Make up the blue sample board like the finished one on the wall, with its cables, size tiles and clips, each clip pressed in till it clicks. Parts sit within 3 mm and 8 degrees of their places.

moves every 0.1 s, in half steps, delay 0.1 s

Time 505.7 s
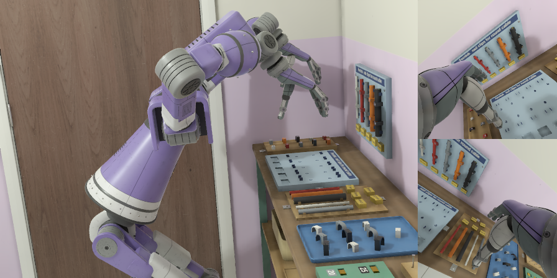C514 R560594667500600500600500504096t515488623i521606624m504606625r487607622e481552613 L572587756500600500400500496096t515512623i521394624m504394625r487393622e522568821

hold
R500496500 L500494500e507506499
R500482500e496484501 L500482500e517508494
R499466501e494468503 L499468499e521502490
R497454500e493458504 L497454500501500499500e521492487
R499448499500500497500e493456504 L497448500e518484484
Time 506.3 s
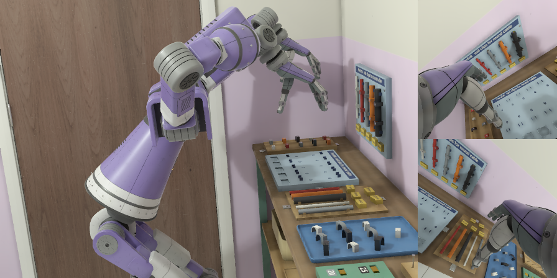C514 R559585667500600500600500504096t515488623i521606624m504606625r487607622e480545614 L571578756501600500400501496096t515512623i521394624m504394625r487393622e526568819

R500452500e494456503 L500452500500500500500e513480487
R500458500500500500500e496454504 L500458500e507476490
R500458500e496454504 L500458500e507476490
R500462500e497456503 L500460500e506476492
R500460500e497454503 L500460500e504474490
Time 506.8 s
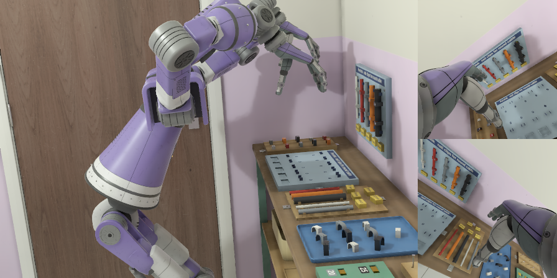C514 R559574667501600500600499504096t515488623i521606624m504606625r487607622e478533615 L571567756501600500400501496096t515512623i521394624m504394625r487393622e529561816

R500458500e496452504 L500460500e504476490
R500464500e497454503 L501466499e506480489
R503476500e500454503 L503476500e504486490
R503494500500500503500e504472501 L504494501e503500494
R503504500 L503504500
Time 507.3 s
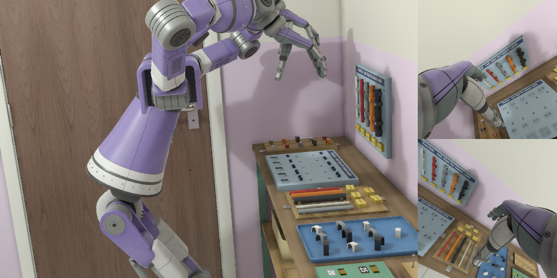C514 R560567667500600500600500504096t515488623i521606624m504606625r487607622e478521616 L572560756501600500400501496096t515512623i521394624m504394625r487393622e530557813

hold
L499496499500500500500
hold
hold
R500498500 B500497500
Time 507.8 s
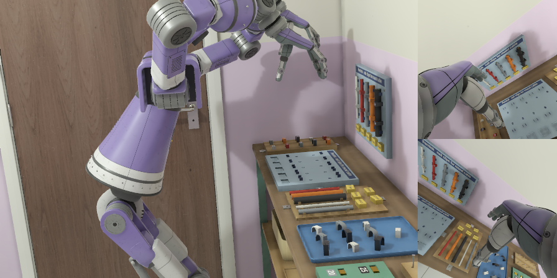C514 R560567667500600500600500504096t515488623i521606624m504606625r487607622e479521616 L572560756500600500400500496096t515512623i521394624m504394625r487393622e530557813

B499492500
B498486500
L499498496 B498480500
B497475500
B497471500
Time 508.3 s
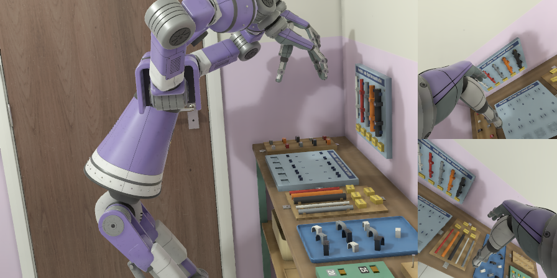C514 R559567658500600500600500504096t515488623i521606624m504606625r487607622e478521607 L571560748500600500400500496096t515512623i521394624m504394625r487393622e529557804

B496467500
B496465500
B496465500
B496467500
B496469500
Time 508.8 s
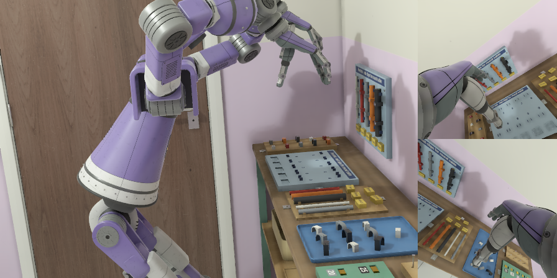C514 R558567639500600500600500504096t515488623i521606624m504606625r487607622e476521588 L569560729500600500400500496096t515512623i521394624m504394625r487393622e528557786

B497473500
B498477499
B498483499
B499489500
hold
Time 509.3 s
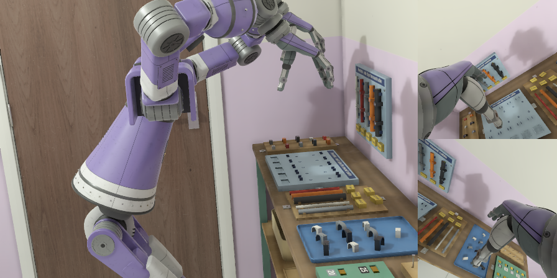C514 R557567627500600500600500504096t515488623i521606624m504606625r487607622e475522577 L569560717500600500400501496096t515512623i521394624m504394625r487393622e527557774

hold
hold
hold
hold
hold
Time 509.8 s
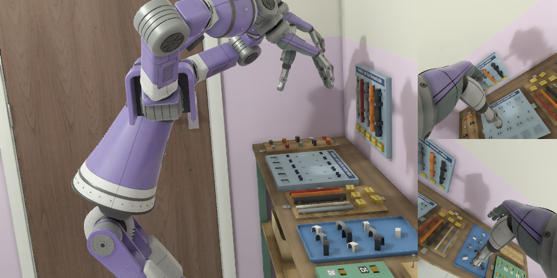C514 R557567628500600500600500504096t515488623i521606624m504606625r487607622e475521577 L569560717501600500400501496096t515512623i521394624m504394625r487393622e527557774

Li499500500m500504500
Li498500500m500524497r500516501
Li496500500m501551480r500544493
Li495500500m502555456r502563465
Lm502535456r503549448
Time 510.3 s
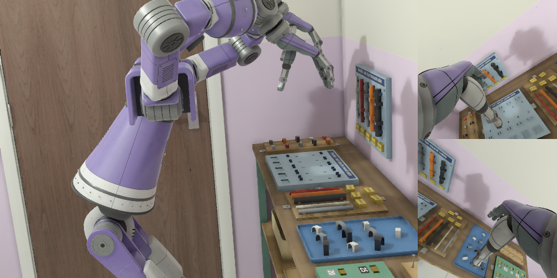C514 R557567628500600500600500504096t515488623i521606624m504606625r487607622e475521577 L569560717501600500400501496078t515512623i517394624m505444606r488438613e527557774

Lm501513473r502521456
Lr501504479
Lm500501495r500501493
Lt500499500i500502500r500500496
R501500484500502500500 L500510497500506500500t500493501i500507501e494500508
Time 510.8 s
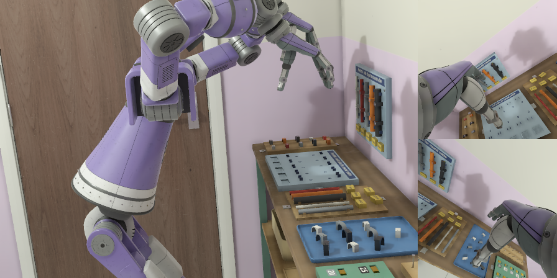C514 R557567628500600500600500504096t515488623i521606624m504606625r487607622e475521577 L569560717501600500400501496070t515512623i515397625m506456575r490461568e527557774

R501500465500508500500 L500522492500514500500t500488501i500512500e487498518
R501500436500514500500 L499538487500522500500t500485501i500508499e483504525
R503498412500516500500 L499554482500532500500t500487500e483518528
R504498397500520500500 L499562479500536500500t500487500i500506499e489532523
R504500394500522500500 L499564479500536500500t500486500i500511500
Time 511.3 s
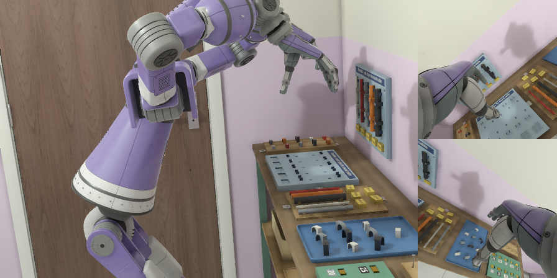C514 R557567606500600501599500489096t515488623i521606624m504606625r487607622e471531570 L568573713501600501403500523041t515491624i515413625m506456575r490460566e524561780

R506502395499520499500 L499564479499538501500t500487500i500513500
R504502397497520500500 L499564479499538501500t500489500i500513500
R503500415499516501500 L500564477500538500500t500491500i500512500
R501500442499512501500 L499562479500536500500t500492500i500511500
R501500467 L499564479497536500500t500492500i500504500
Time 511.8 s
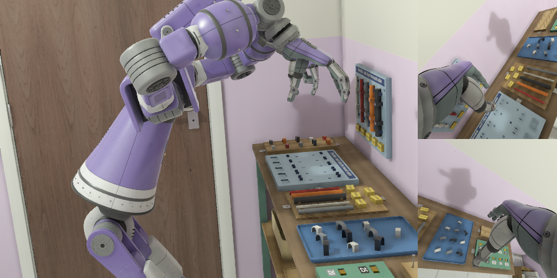C514 R558567585500600501597501475096t515488623i521606624m504606625r487607622e468541564 L568589707500600501415500553018t515477624i516430625m506456574r490460566e522573783

R501500490499502499500 L499562479497536500500t500497500i500504500
R500498500 L499562479500536500500t500497500i500503500
L499564479500538500500t501493498i501510498m500500499r500500499
L499564479500538500500t500499500i499500500m500501500
L499562479500536500500t500493498i500506498m500500499
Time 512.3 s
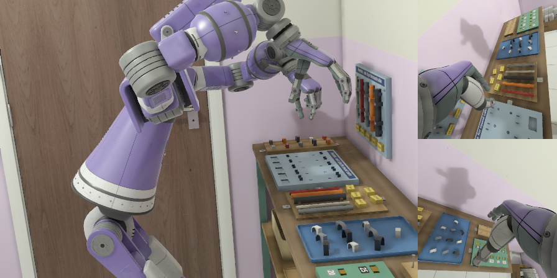C514 R558567584500600500597500474096t515488623i521606624m504606625r487607622e467541564 L568607701500600500439500579006t516469624i516438624m506456574r490460566e521585783

L499562479500536500500t501483495i502515495m500500497r500500497
L499564479500538500500t499500500i500500501m500499500r500500501
L500564477500538500500t499507502i499493502m500500501r500500501
L500562477500536500500
L497564477500536500500
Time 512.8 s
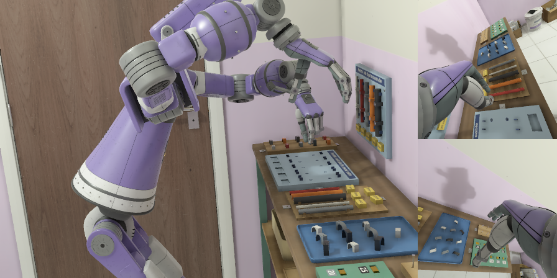C514 R558567584500600500597500474096t515488623i521606624m504606625r487607622e467541564 L568624695500600500470500596007t515469624i516437625m506456574r490460566e523594778

L497564477500536500500
L499572467500532500500
L500578458500524500500
L501568459500514500500
L501550465
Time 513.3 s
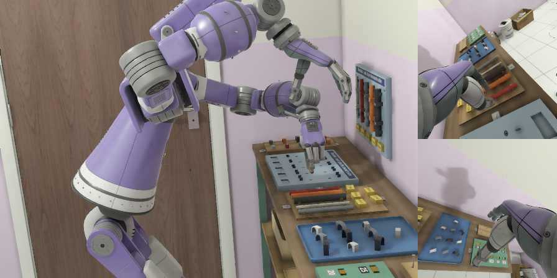C514 R558567584500600500597500474096t515488623i521606624m504606625r487607622e467541564 L567644686499600500496500600010t515471624i515436625m506456574r490460566e525604768

L500526480
L500510494
hold
hold
hold
hold
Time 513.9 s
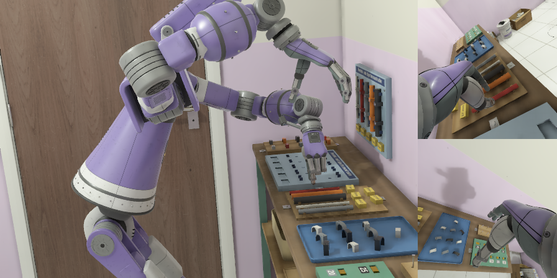C514 R558567584500600500597500474096t515488623i521606624m504606625r487607622e467541564 L567647683500600500496500600010t515471624i515436625m506456574r490460566e525605766

hold
L504504499
L507506499501502499500
L508508497
L507508499
L503510500
L500512500
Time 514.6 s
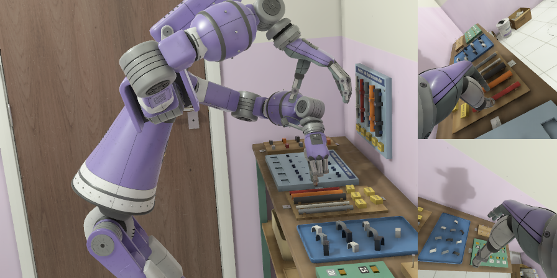C514 R558567584500600500597500474096t515488623i521606624m504606625r487607622e467541564 L569649683500600501497499600010t515471624i515436625m506456574r490460566e526606764

L500512500
L500510500
L500510500
L500508500
L500506500
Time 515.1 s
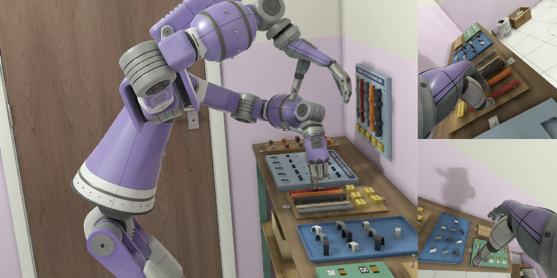C514 R558567584500600500597500474096t515488623i521606624m504606625r487607622e467541564 L569652683500600501497499600010t515471624i515436625m506456574r490460566e525607764

L499508499
L499508499
L500506500
L500506500
L500506500
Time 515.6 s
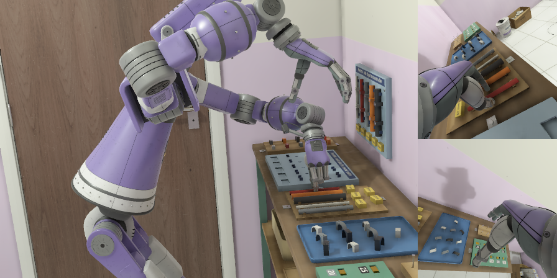C514 R558567584500600500597500474096t515488623i521606624m504606625r487607622e467541564 L569654683500600501497499600010t515471624i515436625m506456574r490460566e525608764

L500506500
L500508500
L500508500
L500500500
hold
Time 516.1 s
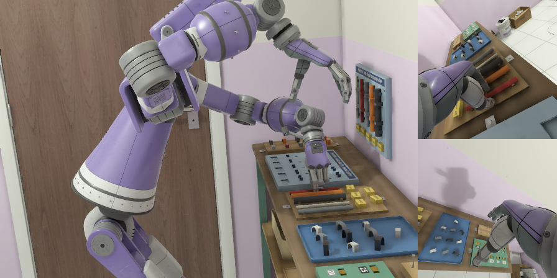C514 R558567584500600500597500474096t515488623i521606624m504606625r487607622e467541564 L569655683500600501497499600010t515471624i515436625m506456574r490460566e525609763

L501500501
hold
Li499499501
hold
Lt500499500
Lt500495500i500505500
Li501506500
Lt500495500i501507500
Lt500495500i501507500
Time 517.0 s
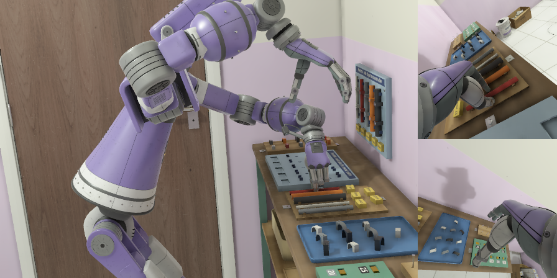C514 R558567584500600500597500474096t515488623i521606624m504606625r487607622e467541564 L569655683500600501497499600004t515467624i515439626m506456574r490460566e525609763

L499502501t500496500i501507500
Lt500499500
L499502501500500500500t501495498i502509497r500500499
Lt501489496i502513494m500500497r500500497
Lt502485494i503516493
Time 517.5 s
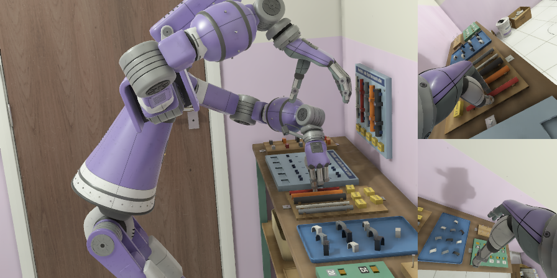C514 R558567584500600500597500474096t515488623i521606624m504606625r487607622e467541564 L569655683500600500497500600000t515465624i516444626m506456573r490460565e524609764

Lm500500497r500500497
L500490500t502485495m500500497r500500497
L500472500m500500497
L503452511i501516494m500500497r500500497
L501442527
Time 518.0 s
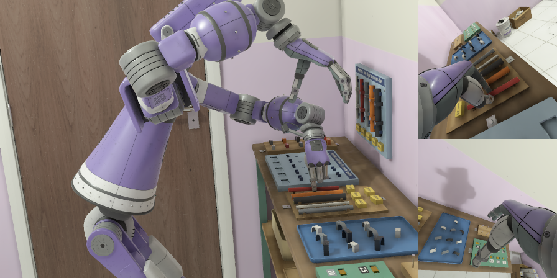C514 R558567584500600500597500474096t515488623i521606624m504606625r487607622e467541564 L569651683500600500497500600000t515464624i518444626m506456569r490460561e525607765

L504454555m500500497r500499497
L507478586
L508496605499500501500
L508502607m500500497r500499498
L510502609e463484554
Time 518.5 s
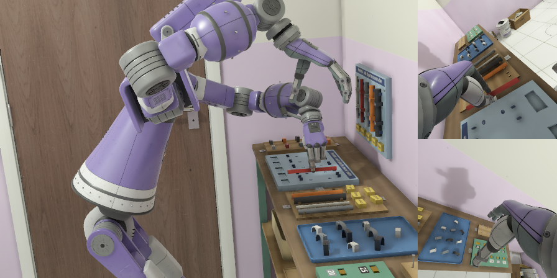C514 R558567584500600500597500474096t515488623i521606624m504606625r487607622e467541564 L571644706500600500497500600000t515464624i516444626m506456565r490458557e518603778

L510500609e465480549
L508500607m500499499r500499499e466484542
L508502605e469486534
L510502606e473486530
L510500609500500500500e477486525
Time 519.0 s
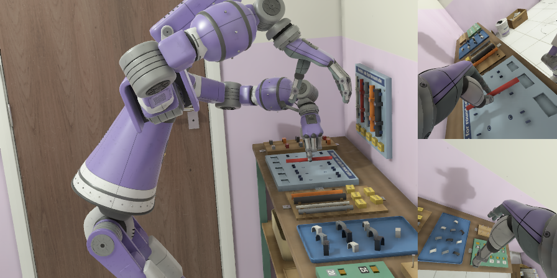C514 R558567584500600500597500474096t515488623i521606624m504606625r487607622e467541564 L573644733500600500497500600000t515464624i516444626m506455563r490457555e509598790

L508502605e482488518
L508504605e489488514
L507516578e494496506
L506530542e499506499
L503528517
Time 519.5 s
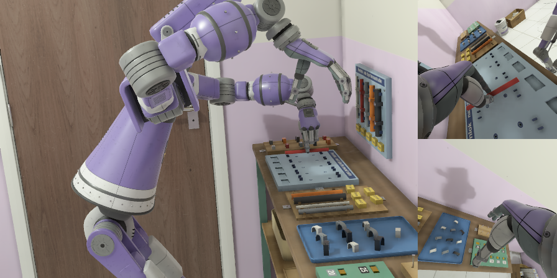C514 R558567584500600500597500474096t515488623i521606624m504606625r487607622e467541564 L575646758500600499497501600000t515464624i516444626m506455563r490457555e506597793

hold
hold
hold
hold
L503506497500496500500
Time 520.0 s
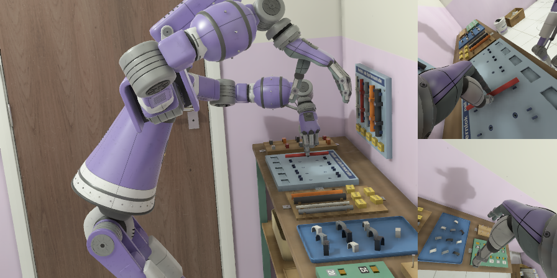C514 R558567584500600500597500474096t515488623i521606624m504606625r487607622e467541564 L575649760500600500497500600000t515464624i516444626m506455563r490457555e506597792

L506514497501492501500
L504518499
L501516499
L500510500
L500504500
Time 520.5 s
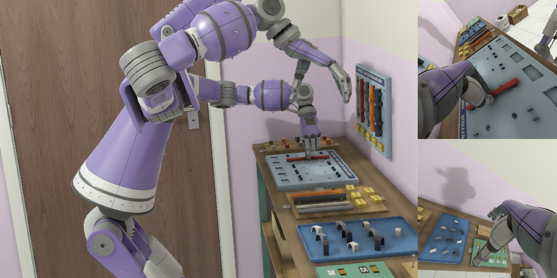C514 R558567584500600500597500474096t515488623i521606624m504606625r487607622e467541564 L576653759500600500493500600000t515464624i516444626m506455563r490457555e506599792

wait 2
Lt501493498i501508497
Lt500499500i500501500
Lt500501500i500499500
Lt500501500i500498500
Lt500502500i500498500
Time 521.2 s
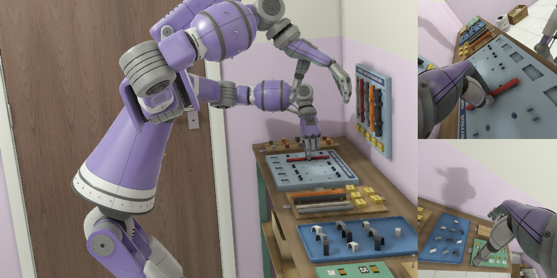C514 R558567584500600500597500474096t515488623i521606624m504606625r487607622e467541564 L576653759500600500493500600002t514466624i516442626m506455563r490457555e506599792

Lt500502500i499497500
Lt501509499i499489499m500502503r500502504
Lt501508500i499488499m500502505r500501505
Lt500505500i499489499m500501507r500501505
Lt500500501i500498500r500501506
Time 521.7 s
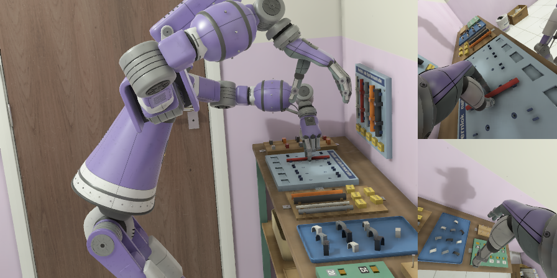C514 R558567584500600500597500474096t515488623i521606624m504606625r487607622e467541564 L576653759500600500493500600014t515474624i515432625m506457567r490458559e506599792

L500490500t500499500i500502500m500500503r500501505
L500474500m500500502r500501504
L500460483m500500502
L496456453m500500502r500500501
L493468428i500501500m500500502r500500501
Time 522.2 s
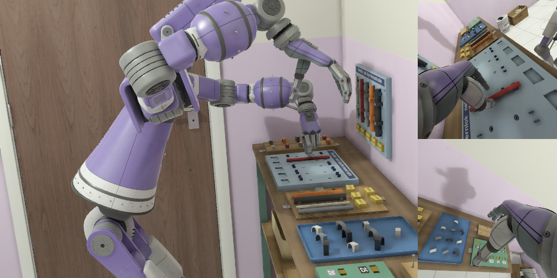C514 R558567584500600500597500474096t515488623i521606624m504606625r487607622e467541564 L576645755500600500493500600013t515473624i515432625m506457572r490460565e506597792

L494486409m500500502e513502490
L493496400500502500500e520506483
L492498401m500499502e521510479
L492500398e525514472
L493500400e527514467
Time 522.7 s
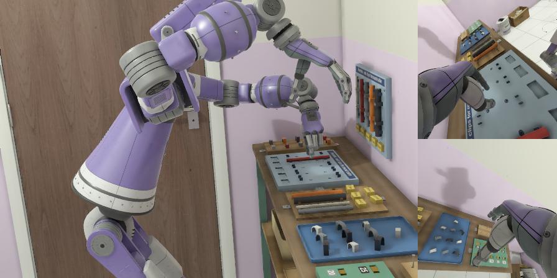C514 R558567584500600500597500474096t515488623i521606624m504606625r487607622e467541564 L574643731500600501494499600013t515473624i515433625m507457574r490460566e512599787

L492500401499502499500e531512463
L493500402
L493500402
L492500398499502501500
L492500398
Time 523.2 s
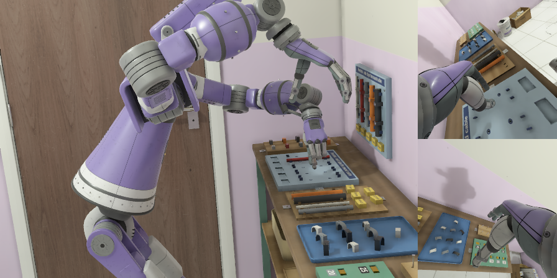C514 R558567584500600500597500474096t515488623i521606624m504606625r487607622e467541564 L571643700500600500495500600013t515473624i515433625m507456575r490460566e521603775

L492500401
L493502402499502499500e531502441
L493506402
L496514425
L496528459
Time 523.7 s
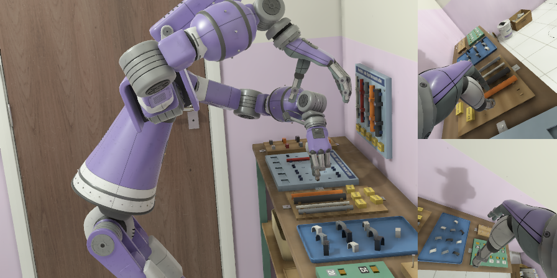C514 R558567584500600500597500474096t515488623i521606624m504606625r487607622e467541564 L570645674500600500497500600013t515473624i515433625m507456575r490460566e529604758

L497526486
L499512499
hold
hold
hold
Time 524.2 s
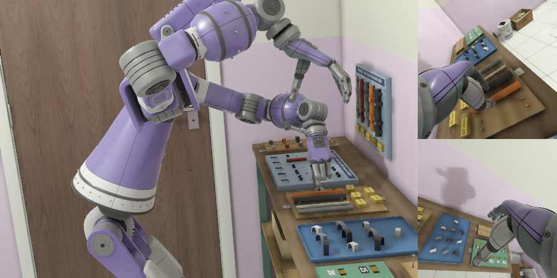C514 R558567584500600500597500474096t515488623i521606624m504606625r487607622e467541564 L569649673500600500497500600013t515473624i515433625m507456575r490460566e529606757

L500514500
L501528501
L501532501
L500526500
L500516500
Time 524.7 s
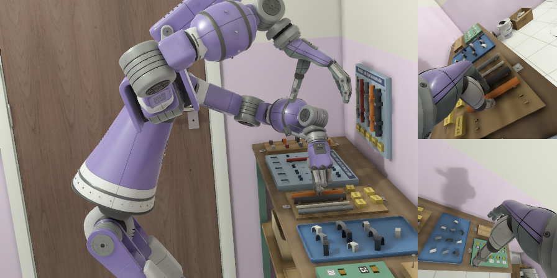C514 R558567584500600500597500474096t515488623i521606624m504606625r487607622e467541564 L569655673500600500497500600013t515473624i515433625m507456575r490460566e528609756

hold
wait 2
Lt500496500i500504500
hold
Lt500496500
Lt500496500i500504500
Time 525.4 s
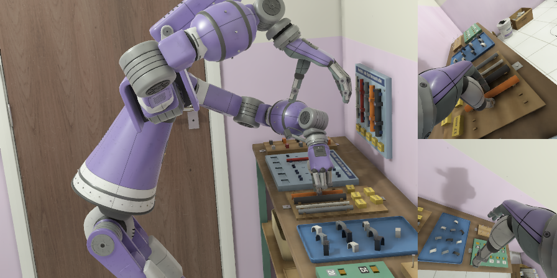C514 R558567584500600500597500474096t515488623i521606624m504606625r487607622e467541564 L570655673500600500497500600008t515470624i515437625m507456575r490460566e527609756

Li500504500
Lt500496500
Lt500498499
Lt500493498i501507498m500500498r500500498
Lt501488496i502512496m500500497r500500497
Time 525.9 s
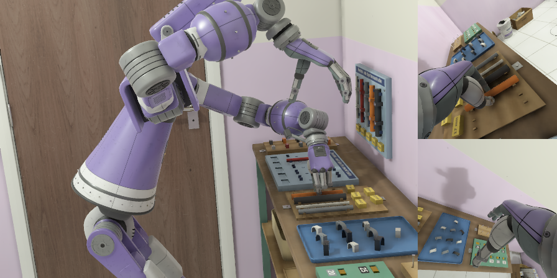C514 R558567584500600500597500474096t515488623i521606624m504606625r487607622e467541564 L570655673500600500497500600005t515468624i515439626m507456575r490460566e527609756

Lt501487496i502513495m500500497
L500490500t501486496i502513496m500500497r500500497
L500470500i502513496m500500497r500500497
L501454510m500500497
L503442525m500500497r500500497
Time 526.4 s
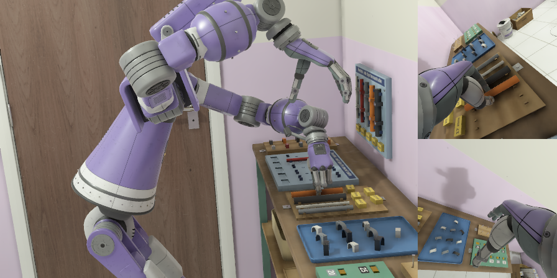C514 R558567584500600500597500474096t515488623i521606624m504606625r487607622e467541564 L570651673500600500497500600003t515467624i516440625m507456570r490460561e528607757

L506452554
L510478583m500500497r500499497
L515494603e474486565
L517500610m500500497r500499498e470484564
L515500606e469488557
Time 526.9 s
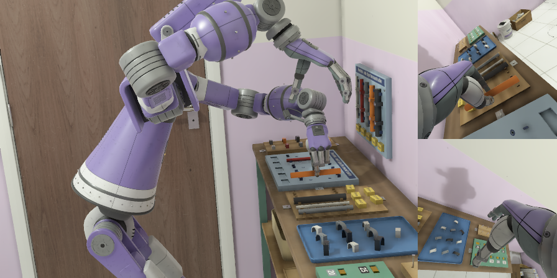C514 R558567584500600500597500474096t515488623i521606624m504606625r487607622e467541564 L573643696500600499497501600003t515467624i516440625m507456566r490459557e523602772

L514500605m500500497r500499499e470490549
L514504605e470490544
L515504603e473488538
L513514583
L507528547
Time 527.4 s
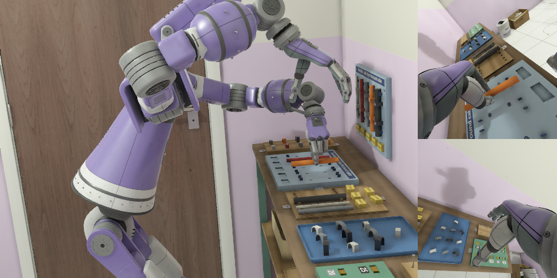C514 R558567584500600500597500474096t515488623i521606624m504606625r487607622e467541564 L576645724500600499497501600003t515467624i516440625m507456563r490458556e515600783

L503526520
L501514504
hold
hold
L499498499501500499500
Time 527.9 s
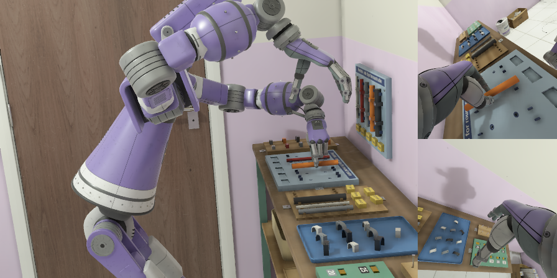C514 R558567584500600500597500474096t515488623i521606624m504606625r487607622e467541564 L577649726500600500497500600003t515467624i516440625m507456563r490458556e514601783

hold
L500500500
L501504501500498500500
L501512501500496500500
L501518501500494500500
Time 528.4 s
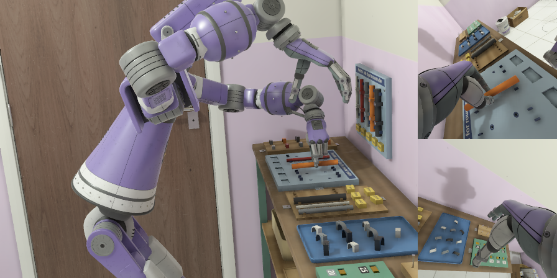C514 R558567584500600500597500474096t515488623i521606624m504606625r487607622e467541564 L577649726500600500496500600003t515467624i516440625m507456563r490458556e514602784

L501520501
L500516500
hold
hold
hold
